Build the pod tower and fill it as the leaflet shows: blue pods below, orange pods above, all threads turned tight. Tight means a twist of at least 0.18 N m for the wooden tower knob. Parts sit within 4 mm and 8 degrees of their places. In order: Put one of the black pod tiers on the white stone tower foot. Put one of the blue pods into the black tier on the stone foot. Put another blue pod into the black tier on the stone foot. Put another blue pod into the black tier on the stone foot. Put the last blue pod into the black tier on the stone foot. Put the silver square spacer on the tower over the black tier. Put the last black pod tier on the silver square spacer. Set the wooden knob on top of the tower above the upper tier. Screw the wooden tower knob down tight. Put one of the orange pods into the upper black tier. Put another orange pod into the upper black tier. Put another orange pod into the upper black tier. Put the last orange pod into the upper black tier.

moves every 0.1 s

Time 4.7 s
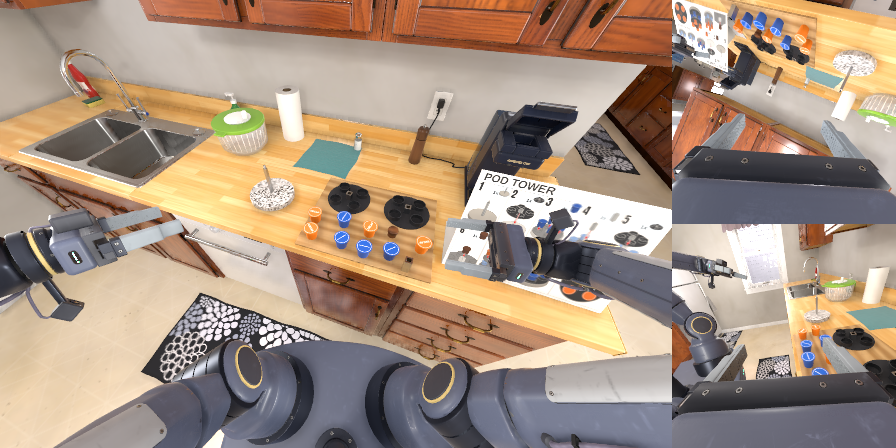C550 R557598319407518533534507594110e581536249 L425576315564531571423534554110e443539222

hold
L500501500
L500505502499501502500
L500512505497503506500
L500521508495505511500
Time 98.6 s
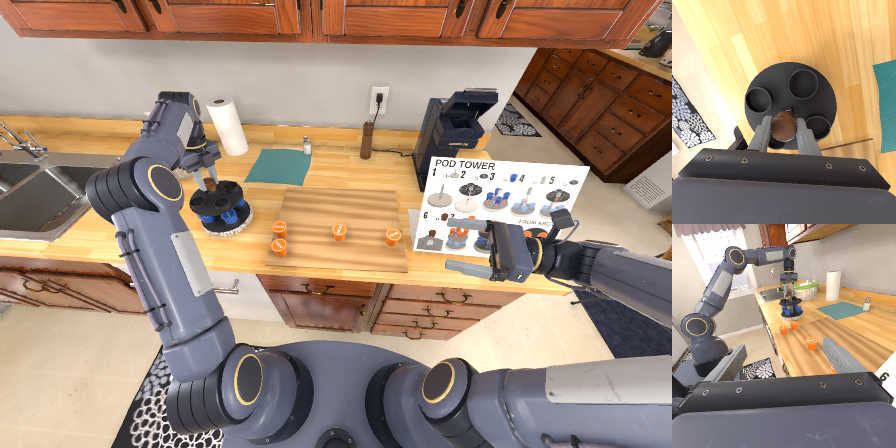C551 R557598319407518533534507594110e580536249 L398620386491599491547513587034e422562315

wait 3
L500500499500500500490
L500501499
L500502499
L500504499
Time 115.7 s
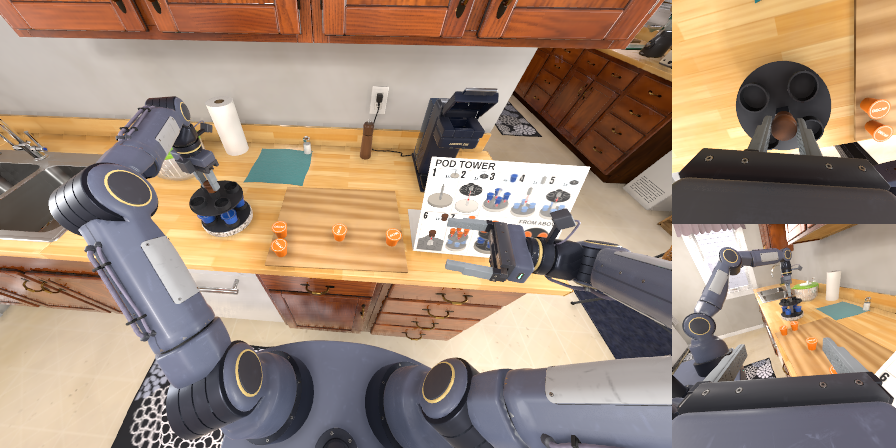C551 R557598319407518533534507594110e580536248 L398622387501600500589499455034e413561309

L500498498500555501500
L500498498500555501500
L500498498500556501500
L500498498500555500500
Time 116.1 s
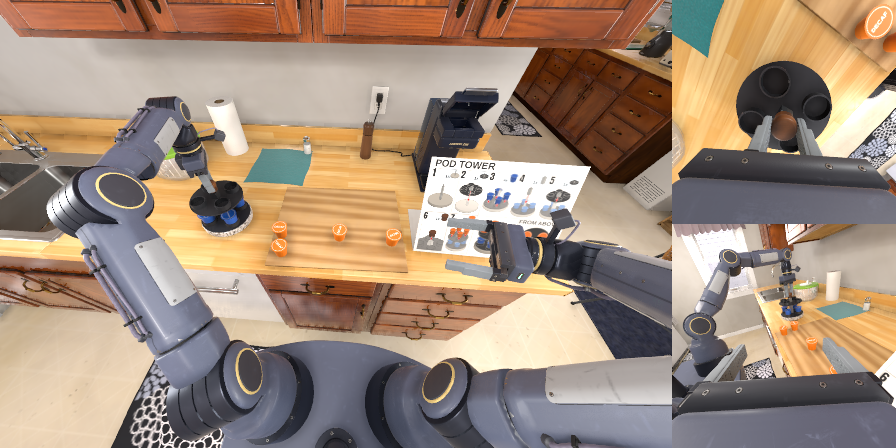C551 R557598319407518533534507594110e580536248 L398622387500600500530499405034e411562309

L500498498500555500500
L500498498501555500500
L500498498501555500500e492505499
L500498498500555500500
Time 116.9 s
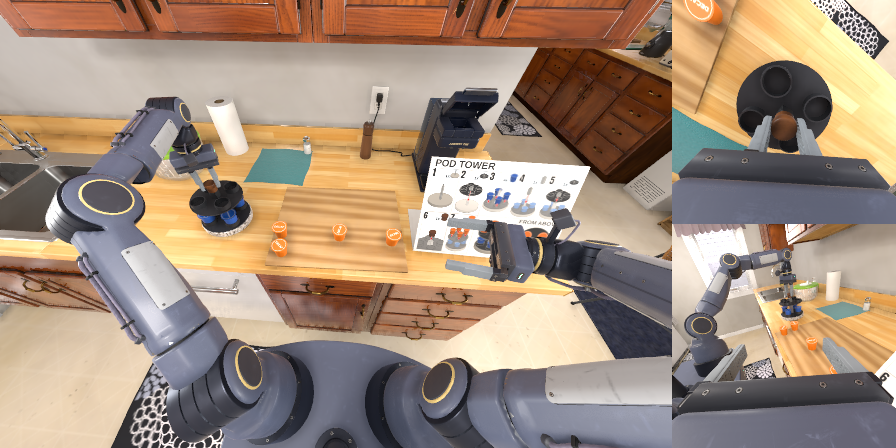C551 R557598319407518533534507594110e580536248 L398622387500600499408500460034e406565309

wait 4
L500497499
hold
hold
L500497499501500500510
L500497499501500500509
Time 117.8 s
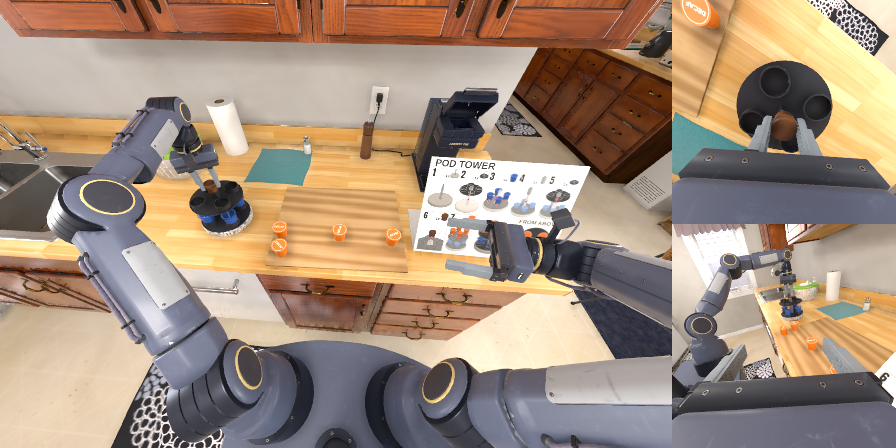C551 R557598319407518533534507594110e580536248 L398622387500600500408500462034e406565309

hold
hold
hold
hold
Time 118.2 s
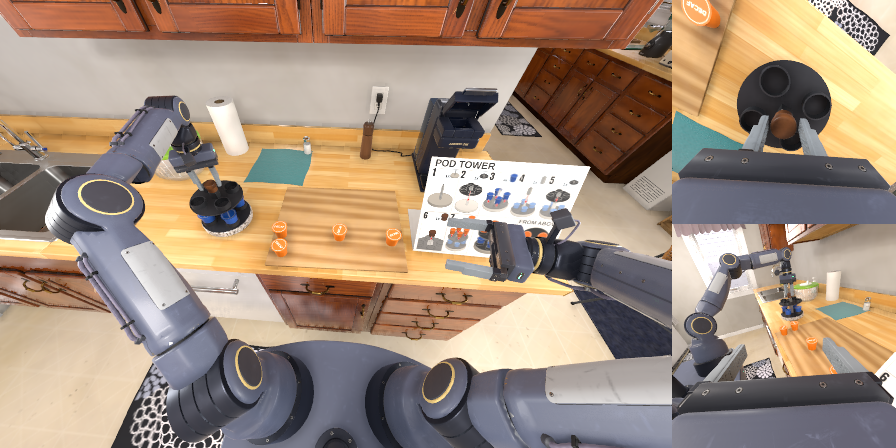C551 R557598319407518533534507594110e580536249 L398621387500600500408500461043e406565309

L500500499500488500500
L500499498500467500500
L501499498500452500500
L501499499500446500500
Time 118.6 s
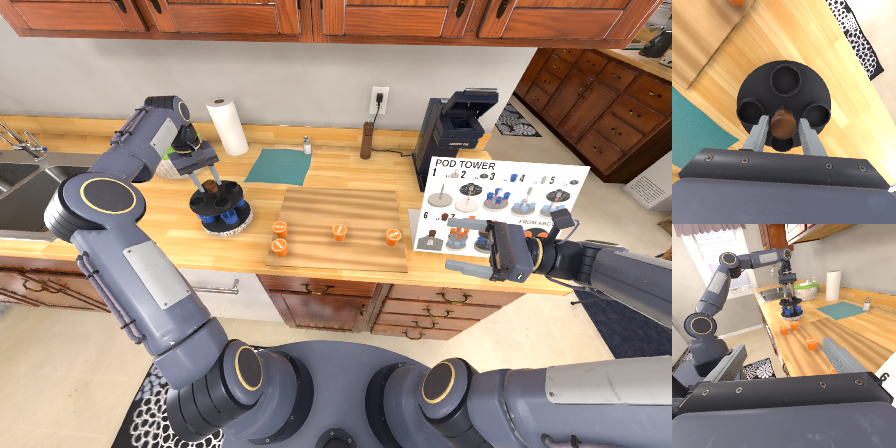C551 R557598319407518533534507594110e580536249 L398621387500600500430500429043e408564309

L500500499500445500500
L500499499500445500500
L501499499500445499500
L501499499500445499500e502499501
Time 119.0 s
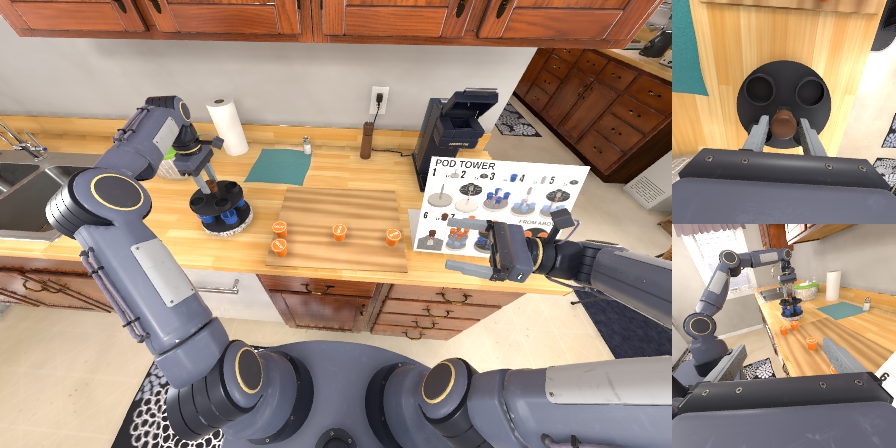C551 R557598319407518533534507594110e580536249 L398622387500600500502500400043e410563309

L500499499500445500500
L499500498500444500500
L500499499500444500500
L500499499500446500500
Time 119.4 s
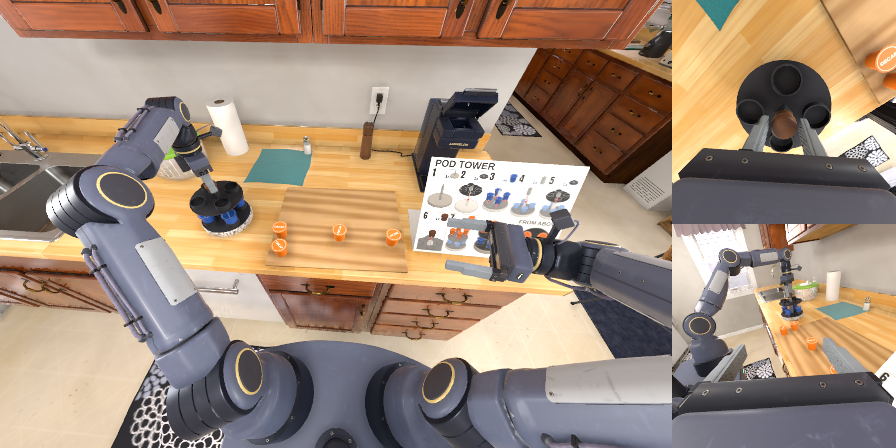C551 R557598319407518533534507594110e581536249 L398622387500600500566500425043e412562309

L501499499500446500500
L500499499500444500500
L500499499500444500500
L500499499500446500500
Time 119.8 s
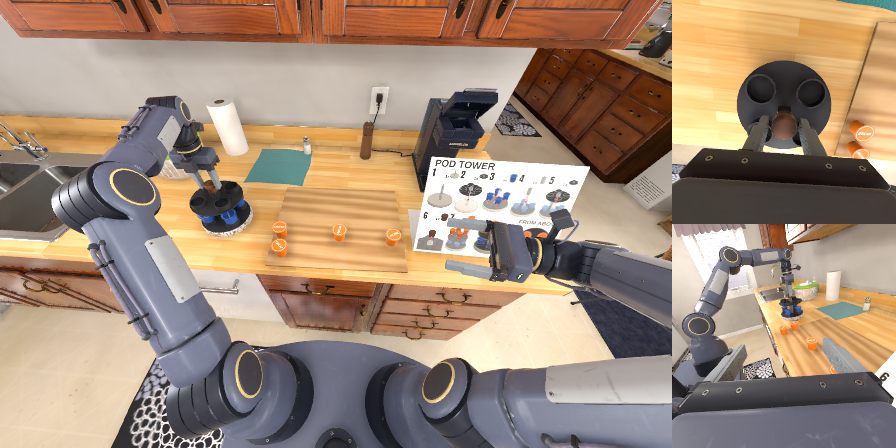C551 R557598319407518533534507594110e580536249 L398622387500600500600500495043e415560310

L501499499501445499500
L500499499501444500500
L500499498500446500500
L500499499500444500500
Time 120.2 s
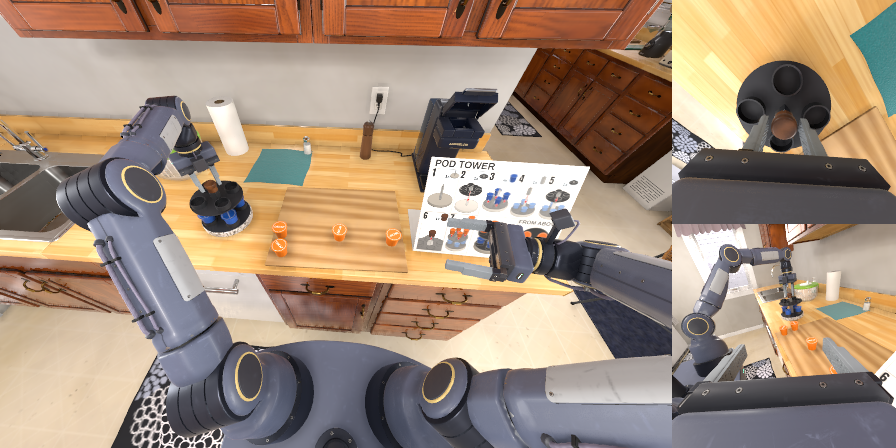C551 R557598319407518533534507594110e580536249 L398622387500600500567500574043e418559311

L501499499500445499500
L500500499500446499500
L500500499500445500500e504500502
L500499499500444500500
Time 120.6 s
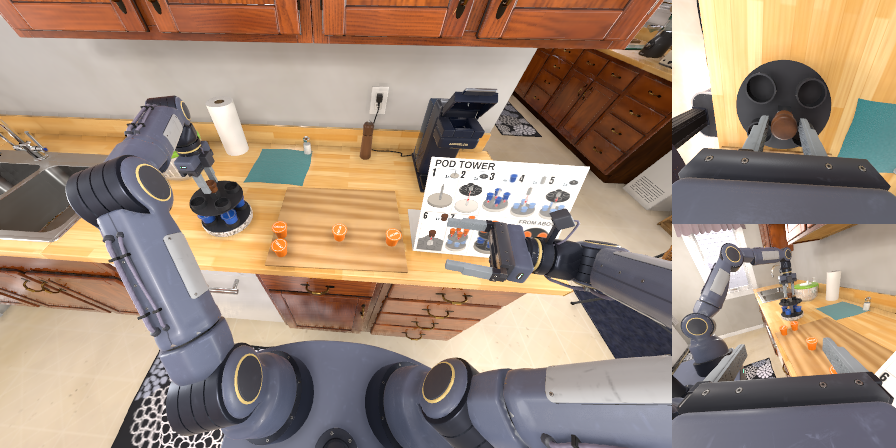C551 R557598319407518533534507594110e580536249 L398622387500600500504500600043e420559312

L500499499500444500500
L500499499500445500500
L500499499500445500500
L500499498501445500500
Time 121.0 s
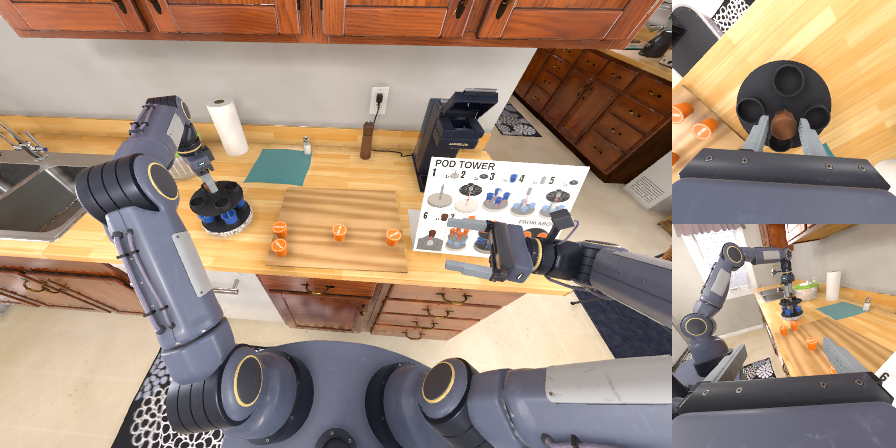C551 R557598319407518533534507594110e580536249 L398622387500600500424500564043e423558313

L500499498500446500500
L500499499500444500500
L501500499500456500500
L501499499500479500500
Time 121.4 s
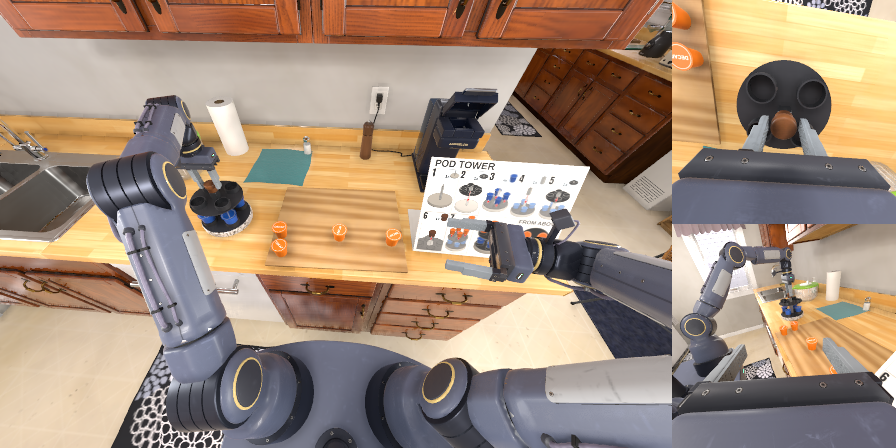C551 R557598319407518533534507594110e580536249 L398622387500600500400500497043e426558314

L500499499500494500500
hold
hold
L500499498500501500486
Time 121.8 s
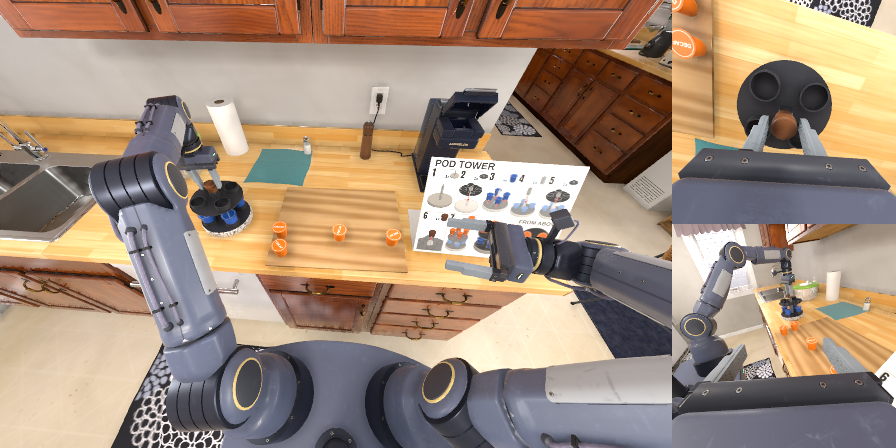C551 R557598319407518533534507594110e580536249 L398622387500600500400500491043e426558314

hold
hold
hold
hold
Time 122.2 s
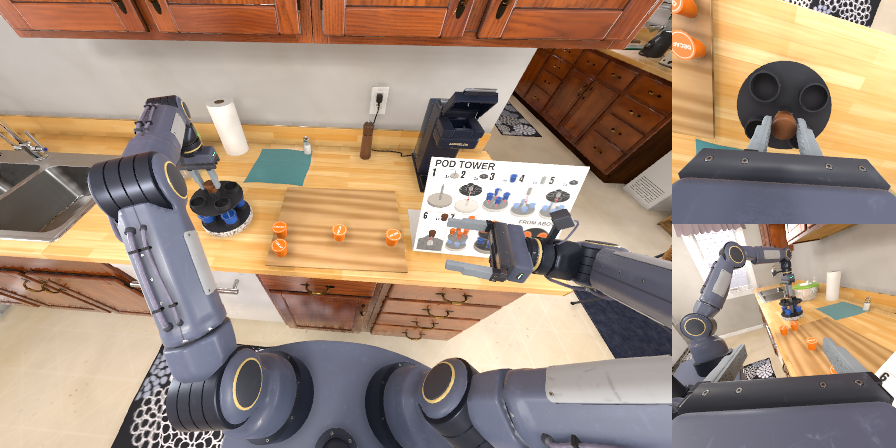C551 R557598319407518533534507594110e581536249 L398622387500600499400500492034e426558314

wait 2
L500499499500500500494
L500499499500512500500
L500499499501533500500
L500499499501548500500
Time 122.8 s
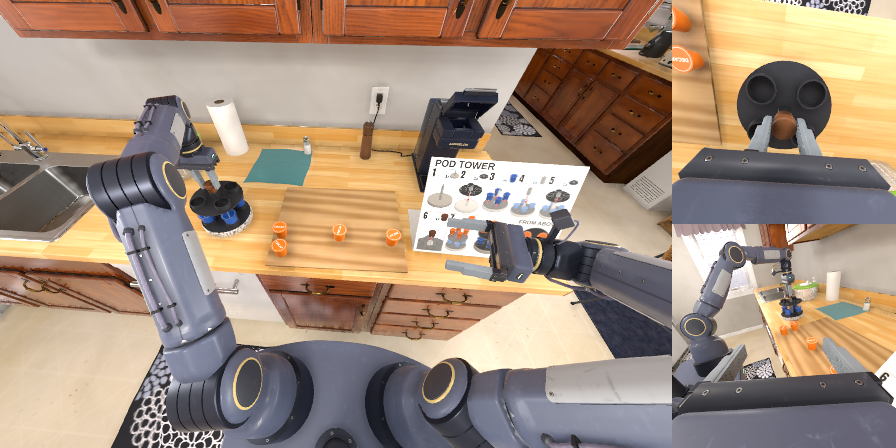C551 R557598319407518533534507594110e580536249 L398622387500600500401500513034e426558313

L500499499500554500500
L500499499500556500500
L500499499500555500500
L501499499500555500500
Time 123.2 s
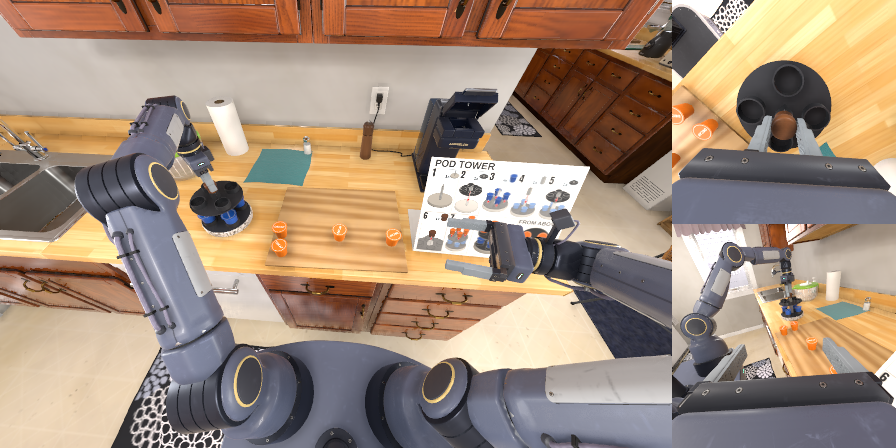C551 R557598319407518533534507594110e581536249 L398622387500600500439500579034e423558312

L501499499500556500500
L501499499500556500500
L501499499500555500500e490503497
L501499499500554500500
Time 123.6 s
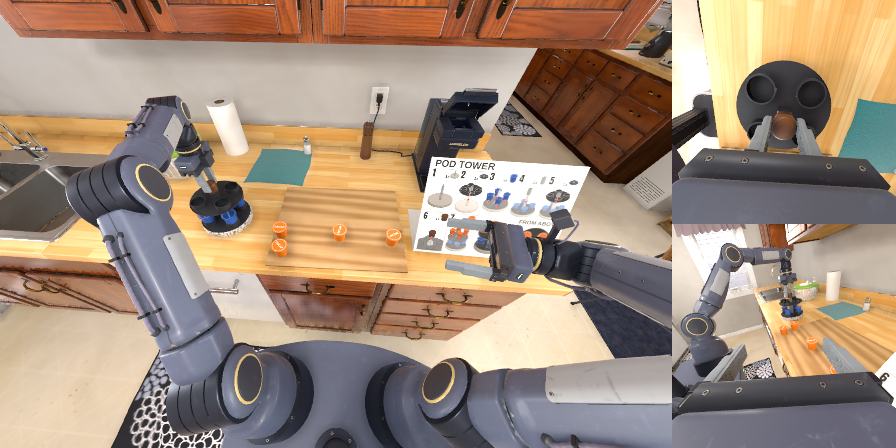C551 R557598319407518533534507594110e581536249 L398622387500600500514500599034e420559311

L501499498500555500500
L501499498500556500500
L501499498500555500500
L501499498500555500500
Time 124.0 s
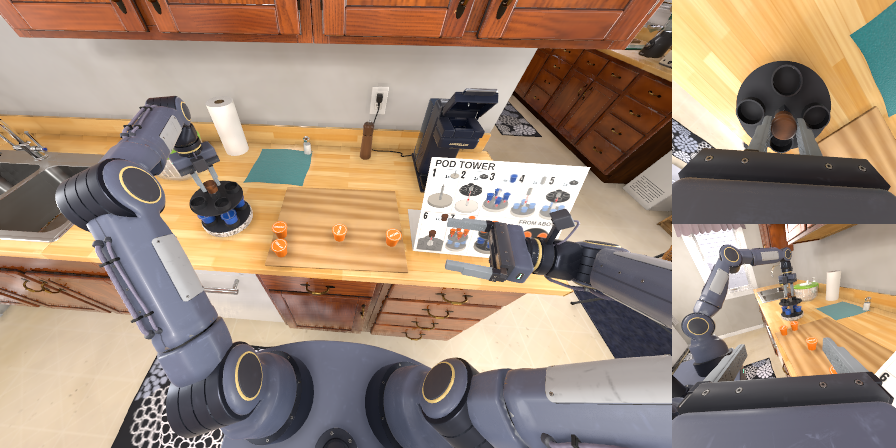C551 R557598319407518533534507594110e581536249 L398622387500600500580500560034e417560310

L501499498500556500500
L501499498500555500500
L500498498500554500500
L500498498500554500500
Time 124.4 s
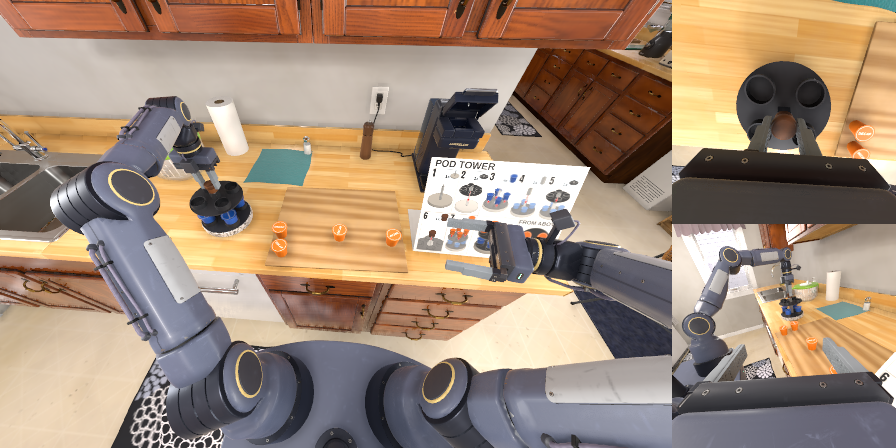C551 R557598319407518533534507594110e581536249 L398622387500600500599500485034e414561310

L500498498500556500500
L500498498500555500500
L500498498500555501500
L500498498500555501500
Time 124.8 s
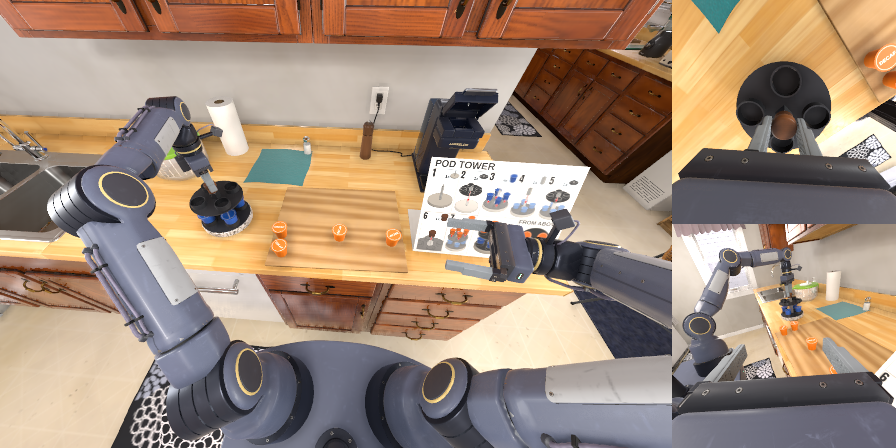C551 R557598319407518533534507594110e581536249 L398622387500600500557500418034e412562309

L500498498500555500500
L500498498500555500500
L499498498500556500500e492506499
L499498499500556500500
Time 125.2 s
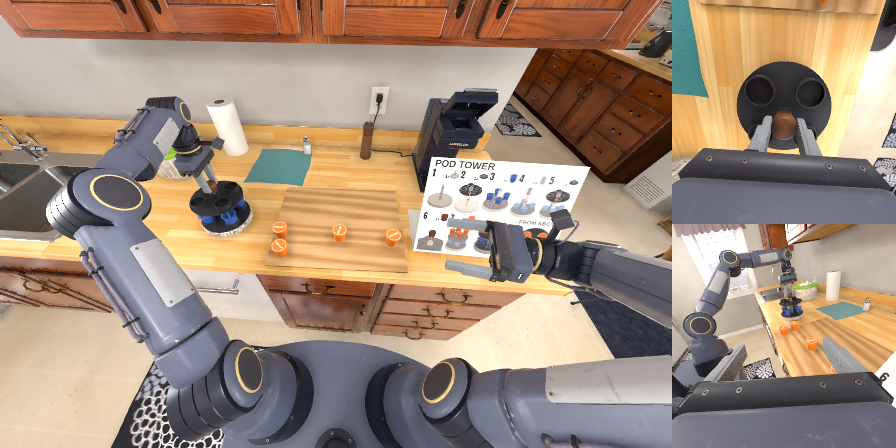C551 R557598319407518533534507594110e580536249 L398622387500600499481500402034e409563309

L499498499500555500500
L500498499501555501500
L500498499501554501500
L500498499500542500500
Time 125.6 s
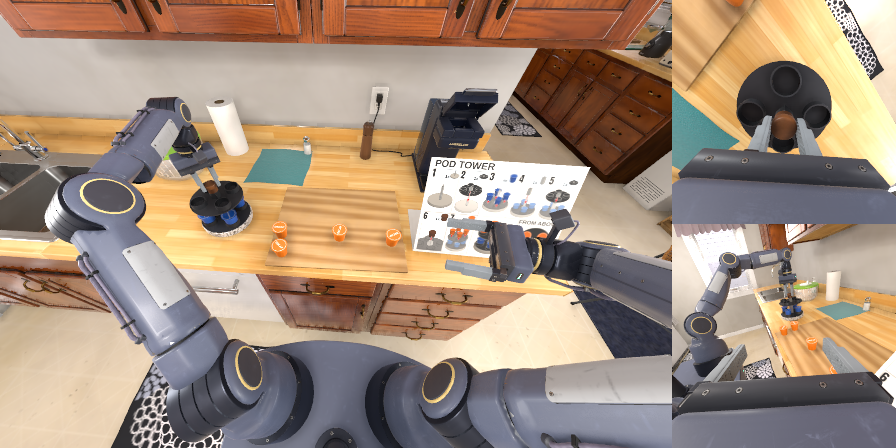C551 R557598319407518533534507594110e581536249 L398622387500600500417500444034e407565309

L500498499500523500500
hold
hold
L500498499500499500510
